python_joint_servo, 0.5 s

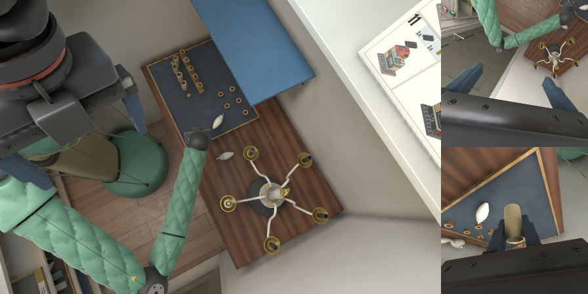R joints 47 46 -81 118 66 -57 -26, 560 -54 135, -2 49 -87, -100 -5 0, 28. L joints 124 1 -71 90 126 -89 43, 465 -317 932, -6 -28 -96, 83 51 -20, 110. Torso joints 915. Base. Camera 601 -400 1215, 5 24 -97, 99 -11 2
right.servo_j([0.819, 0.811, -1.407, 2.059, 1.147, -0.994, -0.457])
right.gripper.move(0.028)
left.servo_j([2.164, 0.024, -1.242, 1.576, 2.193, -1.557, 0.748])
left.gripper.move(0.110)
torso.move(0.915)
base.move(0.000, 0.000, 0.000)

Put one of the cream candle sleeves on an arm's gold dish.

right.servo_j([0.942, 0.862, -1.323, 1.970, 1.401, -1.085, -0.661])
right.gripper.move(0.023)
left.servo_j([2.165, 0.025, -1.241, 1.579, 2.194, -1.557, 0.749])
